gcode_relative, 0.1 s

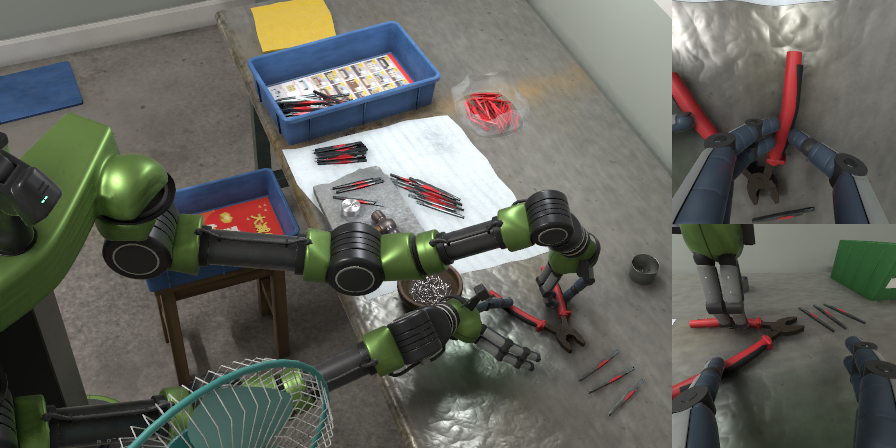R 718 429 35, 78 48 -40, 56 -82 12, 126, tips 0 -75 145, 12 74 147, -12 74 147. L 763 553 20, -4 -2 -100, 76 65 -4, 10, tips 0 13 144, 12 -12 146, -12 -16 146. Camera 922 -712 1481, -31 62 -72, 90 44 0

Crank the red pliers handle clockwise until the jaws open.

T1 G91 G1 X0.0 Y-0.1 Z0.0
T2 G91 G1 X0.2 Y0.0 Z1.0 A0.0 B0.0 C0.0 S0.0
T2 M100 (thumb) 0.0 6.0 2.0
T2 M100 (index) 0.0 -5.0 2.0
T2 M100 (middle) 0.0 -3.0 1.0
